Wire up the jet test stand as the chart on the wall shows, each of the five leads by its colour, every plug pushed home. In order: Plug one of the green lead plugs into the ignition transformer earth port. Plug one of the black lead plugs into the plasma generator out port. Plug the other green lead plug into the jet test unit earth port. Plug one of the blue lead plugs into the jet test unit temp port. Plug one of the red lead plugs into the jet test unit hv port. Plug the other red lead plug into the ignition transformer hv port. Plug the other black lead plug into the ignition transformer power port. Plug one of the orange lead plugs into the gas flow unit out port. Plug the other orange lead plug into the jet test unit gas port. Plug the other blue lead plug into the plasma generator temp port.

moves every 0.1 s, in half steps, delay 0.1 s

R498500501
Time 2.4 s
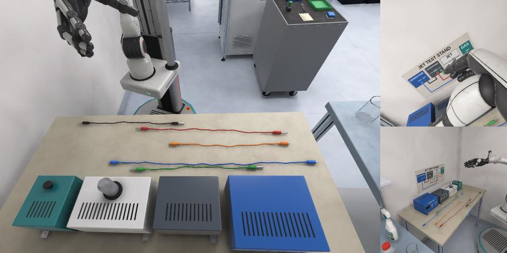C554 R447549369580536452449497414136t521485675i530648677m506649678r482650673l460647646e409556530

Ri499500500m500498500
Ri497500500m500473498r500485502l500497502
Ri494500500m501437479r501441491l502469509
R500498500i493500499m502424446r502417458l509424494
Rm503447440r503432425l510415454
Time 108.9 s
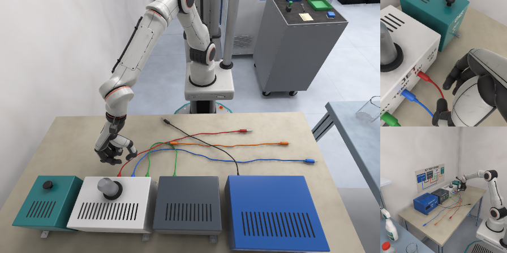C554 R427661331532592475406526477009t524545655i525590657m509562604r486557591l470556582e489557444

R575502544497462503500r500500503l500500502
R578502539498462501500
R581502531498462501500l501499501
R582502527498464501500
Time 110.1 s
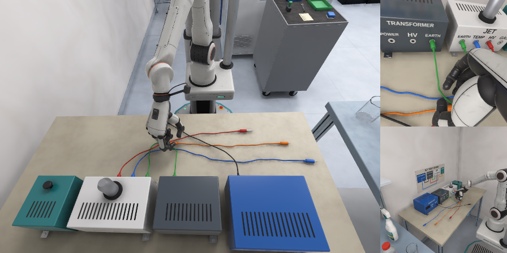C554 R480664352535594497454514412009t524545655i525590657m509562605r486557594l470555584e505549468

R585502524495462496500
R585502524495462496500
R585502524495462496500
R583500523495462495500
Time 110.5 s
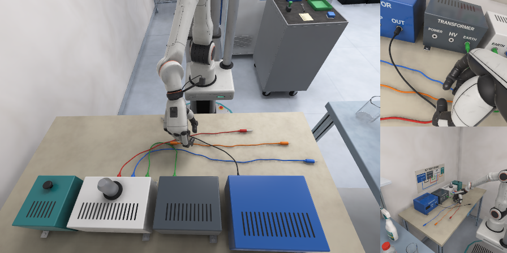C554 R498665358535594503481510402009t524545655i525590657m509562605r486557594l470555584e507549473

R583502523495462495500
R583502523493462494500
R583502523495462495500
R585502524495462495500
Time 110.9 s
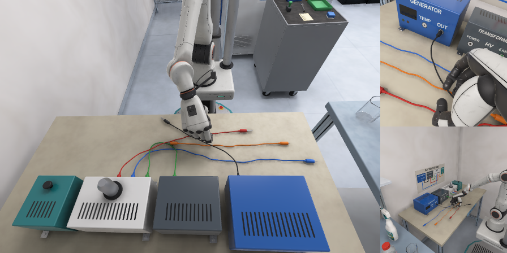C554 R516666363534594509509506401009t524545655i525590657m509562605r486557594l470555584e507549474

R585502524496462493500
R583504523496464493500
R581508523496464493500
R579510522498466493500
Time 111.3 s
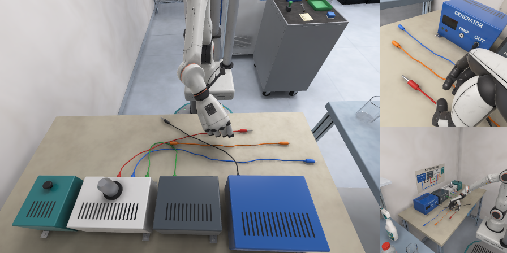C554 R534667369532594515537502407009t524545655i525590657m509562605r486557594l470555584e507549472

R562514517500476494500
R540514511500486494500
R519510505
hold
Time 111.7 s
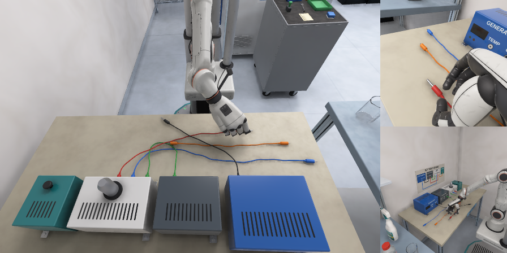C554 R545671372531593519551500414009t524545655i525590657m509562605r486557594l470555584e507549467

hold
hold
hold
hold
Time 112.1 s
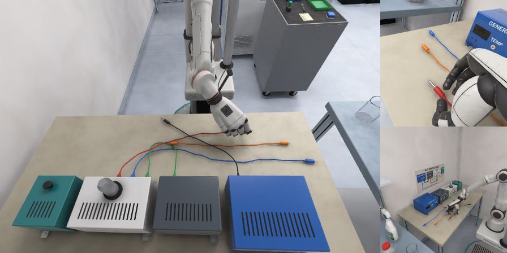C554 R545671372532593519551500414009t524545655i525590657m509562605r486557594l470555584e507549467

R498498499
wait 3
R502500499499512504500t501498500i500501500
R505500497498524508500
R509500498497532510500t500498500
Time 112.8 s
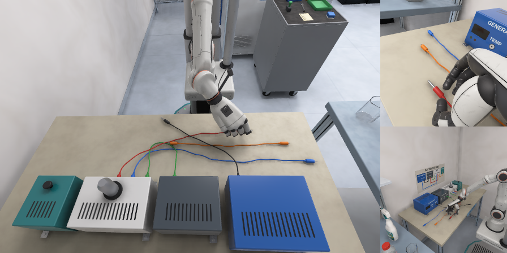C554 R546671371532593517546501411011t524544655i525590657m509562605r486557594l470555584e508549470

R509500498495536509500
R506500500495534511500
R504502499497532512500
R504502499497526510500
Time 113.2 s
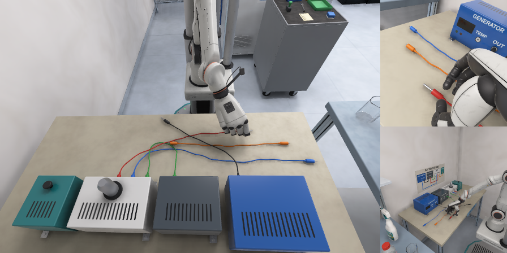C554 R547671370528596508522501402012t524543655i525591657m509562605r486557594l470555584e507549480

R504500499498518506500
R502500499497514503500
R500502500498512506500
R499502502500512506500
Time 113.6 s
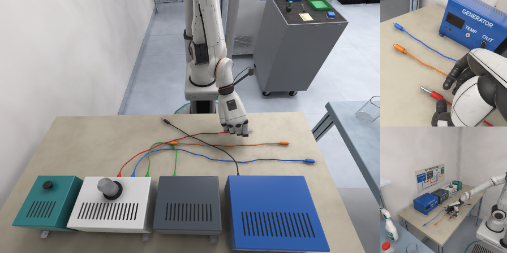C554 R548672370526597503508501400012t524543655i525591657m509562605r486557594l470555584e506549482

R502500499499512504500
R503506497498508506500
R503512497497502510500
R503516497499500510500
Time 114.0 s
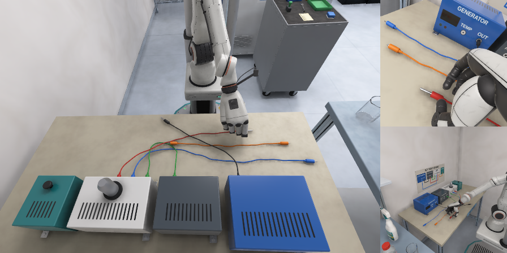C554 R548673369521598500501500400012t524543655i525591657m509562605r486557594l470555584e506549481

R502518499501500511500
R503518497499500510500
R501520498
R498522499
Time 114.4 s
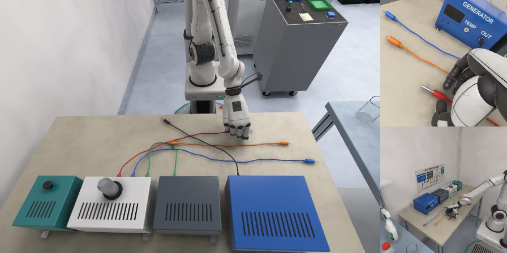C554 R549677369514599500502500400012t524543655i525591657m509562605r486557594l470555584e507549476

hold
hold
hold
Rt500504501i500496501
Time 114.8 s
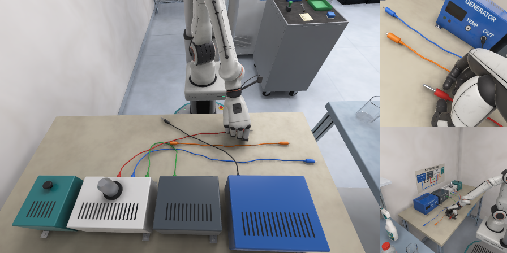C554 R549679369514599500502500400012t524543654i525590656m509562605r486557594l470555584e508549475

Rt500505501
Ri500495500
Rt500503500i500495500
Ri501495500
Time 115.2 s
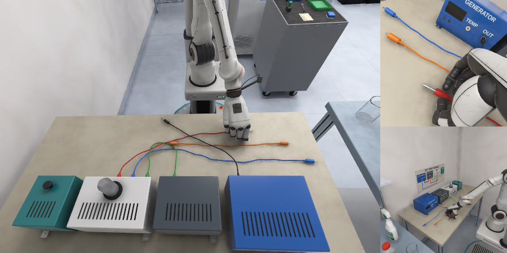C554 R549679369514599500502500400005t525548654i525586656m509562605r486557594l470555584e508549475

Rt500502500i501495500
Rt500503500i501495500
Rt500499500i500499500r500500499
Rt500501499i500499499m500500496r500500496l500501497
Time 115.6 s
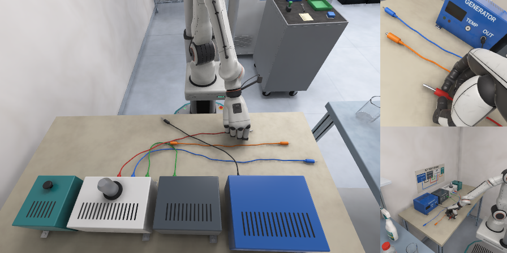C554 R549679369514599500502500400001t525549654i526582657m509562605r486557594l470555584e508549475

Rl501500496
Rt500503499i500497499m500500495r500500496l501501496
Rm500500495r500500496l500501497
R499504504501500498500r500500496l500501497
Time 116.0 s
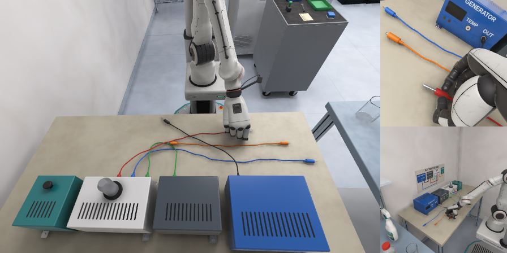C554 R549679369514599500502500400001t525549654i526581656m509562600r486557589l470556580e508549475

R499504504502500492500m500500496r500501497l500501497
R499504504501500490500
R498502501500500492500t501502500m500501498r499502498
R498502501502500494500
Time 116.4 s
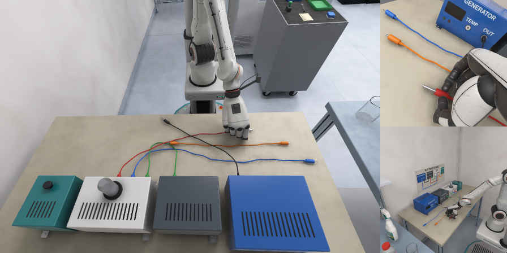C554 R550679369519598500502500400001t524550653i526581656m509562595r486558585l470558577e507549476

R498502501501500496500
hold
hold
hold
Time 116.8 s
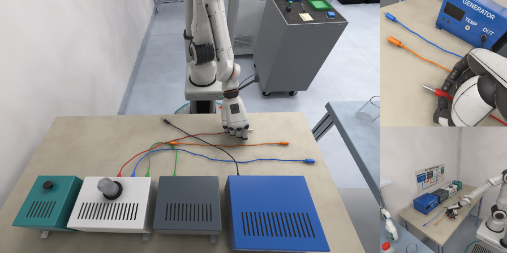C554 R550679369521598500501500400001t524550654i526581656m509563594r486559584l469558577e507549476

R499492502500502500500t501507498i501494498
R502478501498504499500t502513495i502488494
R504470499496506501500t502518492i503484491m500500498r500501498l500500498
R501468498496510501500i503484491m500500497r500501497l500501497
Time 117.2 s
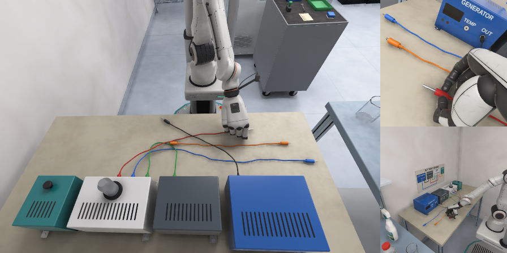C554 R550676369521598499499499400000t524551654i526580656m509563594r486559584l469558576e506549479

R497466495496514501500t503517492i504483491m500501496r500501497
R493466494494516500500t503517492r500501497l500501498
R493466494491518502500i501483491
R486464490491522502500t504517492m500500499r500501498
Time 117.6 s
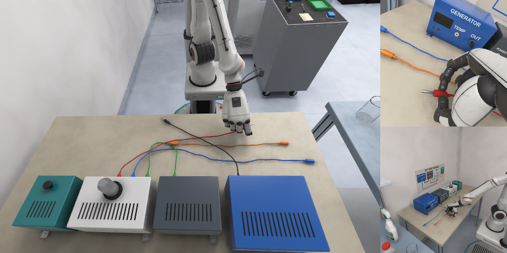C554 R549669368520598492489495401000t523552654i537577656m509564590r486560580l469559573e504550485

R476456481489528503500
R464456473486532504500t507517491i494485490
R457460469484534504500
R451468467486536504500
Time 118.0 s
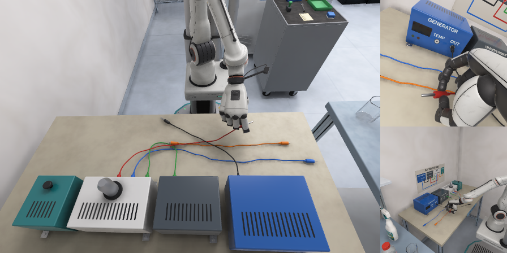C554 R543660362516597480468486406000t523552654i536578656m509564589r486561579l469559573e502550488

R449474467486536504500
R447478466486536504500t507517492i493484490
R445482468488536507500
R447486468488534507500t508517491i495483489
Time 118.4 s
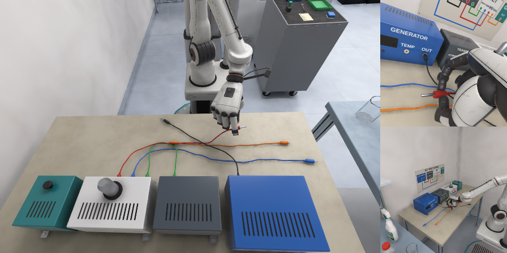C554 R532654354507594467445476420000t523552654i533579656m509564589r486561579l469559573e504550484

R447488466488536507500i498483490
R445490468487536509500
R443490465487536509500i502485492
R445490466490536507500
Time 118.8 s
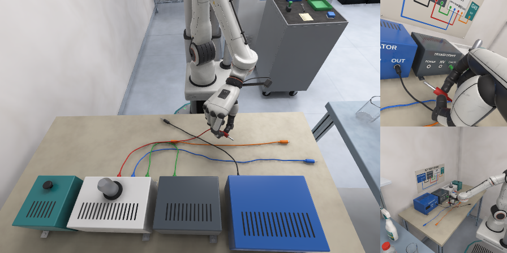C554 R520651347493591459428467439000t528551654i526579656m509564589r486561579l469559573e508549474

R446492464490538507500
R446494464490538507500
R446494462492538508500
R447496460492536508500
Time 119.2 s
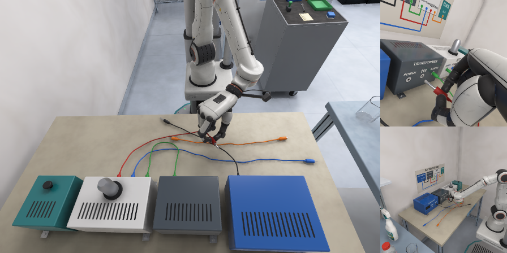C554 R507649338477587456416460463000t529551654i526580657m509564589r486561579l469559573e514551460

R449500459492536508500
R454508456492538508500
R462520450493538509500
R471530454494530507500t501518492i503485491
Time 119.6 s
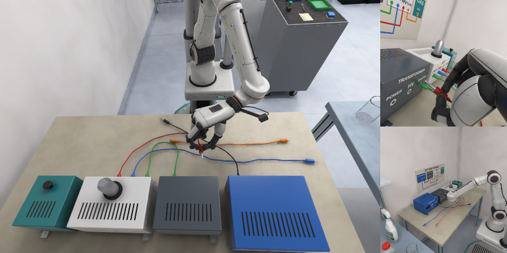C554 R496649329462583459412454490000t529551654i526580657m509564589r486561579l469559573e520557441

R482534470496520505500
R490526485497510503500
hold
R497502503
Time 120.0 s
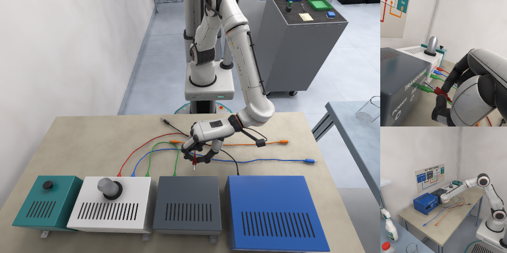C554 R493655322454581463413451503000t528552654i526580657m509564589r486561579l469559573e523562431

R499500504500500500500
hold
hold
hold
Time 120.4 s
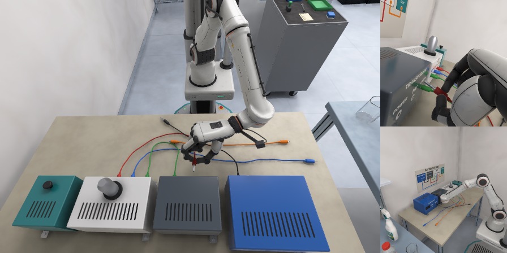C554 R493655322454581463413451503000t528552654i526580657m509564589r486561579l469559573e523563431

R495512505500500492500
R490528507501502482500
R485544510502502471500
R484550512501500467500t500517491i503484490
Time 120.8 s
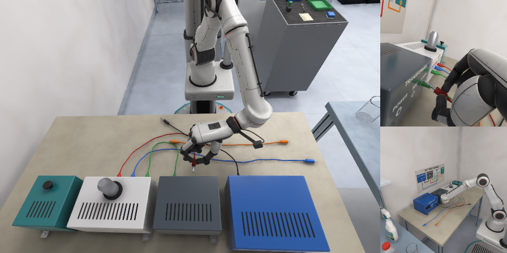C554 R492660323461585464409459503000t528552654i526580657m509564589r486561579l469559573e521562432

R484542512502500471500
R489530509502500478500
R495512505
R499502504
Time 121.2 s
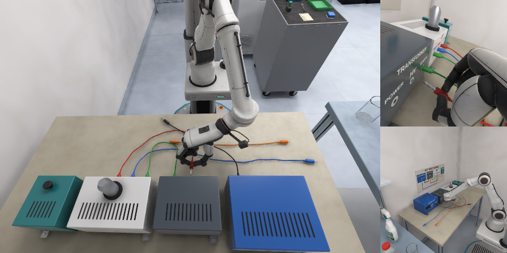C554 R490669325477591464403477503000t527552654i526580656m509564589r486561579l469559573e518560433

hold
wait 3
R497498503
hold
hold
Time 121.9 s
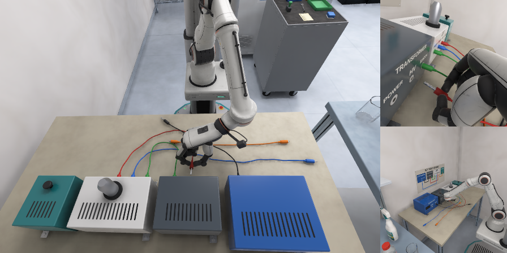C554 R490669325477591465403477503000t527552654i526580656m509564589r486561579l469559573e517560433

hold
R497496495509498498500
R495494488519496499500
R495492482525496499500
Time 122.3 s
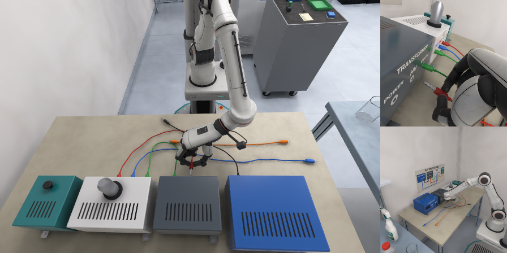C554 R490669324478593471403477500000t527552654i526580656m509564589r486561579l469559573e517561432

R497490481525496499500
R497490482523496498500
R495492488517496499500
R495496495508498500500
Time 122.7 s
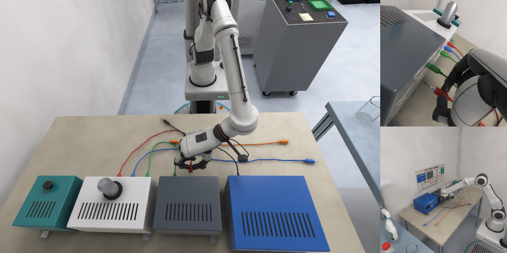C554 R489667321480597487403479494000t527552654i526580656m509564589r486561579l469559573e517564426

hold
hold
hold
R500496494500502500500t500517492i503483490
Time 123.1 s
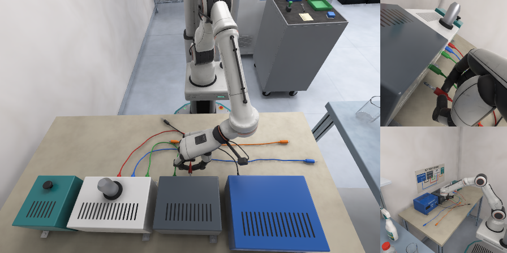C554 R489667321479597488403478493000t527552654i526580656m509564589r486561579l469559573e517565426

R500496485
R501498484
R498498485
R499496483
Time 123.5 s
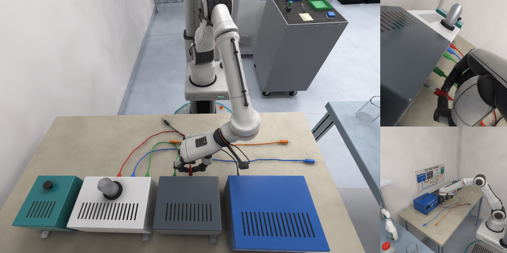C554 R489667318479597488403478494000t524552654i526580657m509564589r486561579l469559573e517566423

R500496479
R501496482500500500500
hold
hold
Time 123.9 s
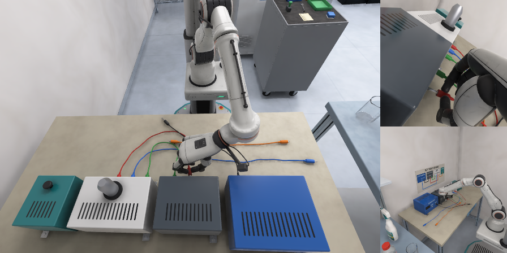C554 R488667317479597488402479495000t519553654i526580657m509564589r486561579l469559573e517567422

R503498488
R503498490
R504498501
R504498514500498500500
R502498523
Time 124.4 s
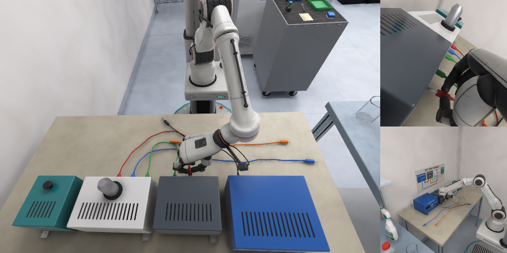C554 R489667317479597488402479495000t521552654i526580657m509564589r486561579l469559573e517566424

R499498527
R499496518
hold
hold
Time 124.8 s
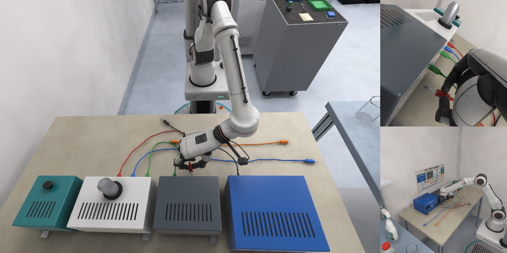C554 R489667321479597488402479494000t521552654i526580657m509564589r486561579l469559573e517564426

hold
hold
R500498500500508500500
R501498498498516499500
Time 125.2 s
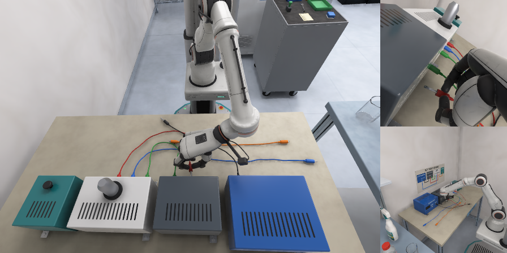C554 R489667321479597488402479497000t522552654i526580657m509564589r486561579l469559573e517565425

R501498496496518501500
R500496494496518501500
R498498491
R499498489500504500500
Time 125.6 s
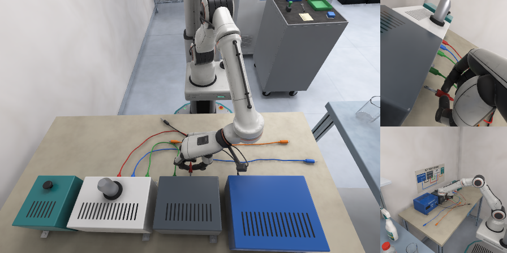C554 R489667319478597489403478509000t522552654i526580657m509564589r486561579l469559573e518568421

R497498495
hold
hold
Rt504516492
hold
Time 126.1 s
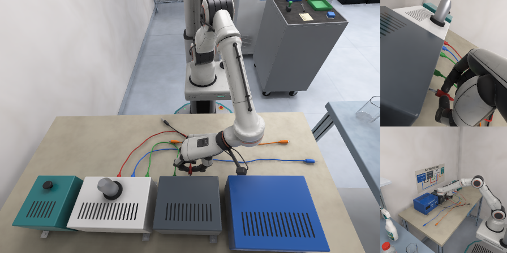C554 R489667318477597489403478509000t522552654i526580657m509564589r486561579l469559573e518569420

R501498498
R500498494
R498498491
R498498493
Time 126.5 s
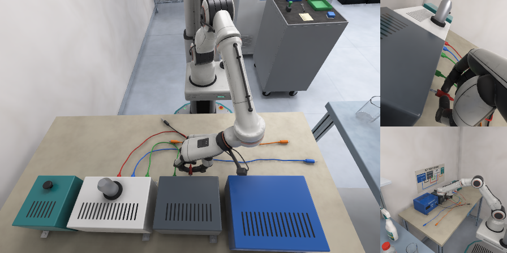C554 R489667317477597489403478509000t521552654i526580657m509564589r486561579l469559573e519570419

R498498491
R499498489
R499498489
R498498491
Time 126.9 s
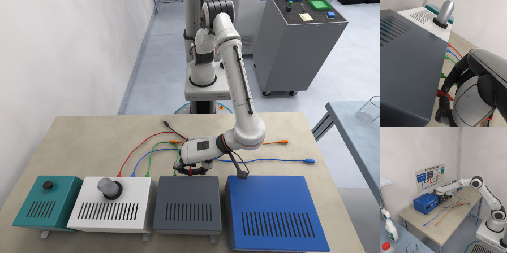C554 R489667315477597489403478509000t521553654i526580657m509564589r486561579l469559573e519572417

R500498494
hold
hold
hold
